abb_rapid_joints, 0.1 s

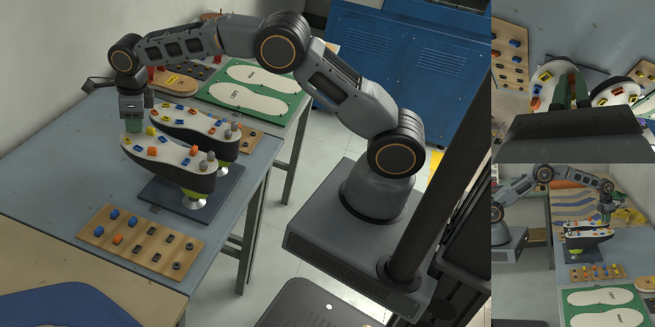R joints -19 52 62 0 67 158, 618 188 168, 0 0 -100, 65 -76 0, 11. Torso joints 547. Base. Camera -41 811 830, 36 -67 -65, -83 -55 10
MoveAbsJ [-18.7,51.9,61.7,0.0,66.6,157.8], vmax, fine, tool0;
g_MoveTo 11.2;
Set_torso [546.7];
Set_base [0.0,0.0,0.0];

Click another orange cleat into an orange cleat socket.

MoveAbsJ [-18.6,53.5,61.2,-0.1,66.2,157.8], vmax, fine, tool0;
g_MoveTo 0.0;
Set_torso [545.5];
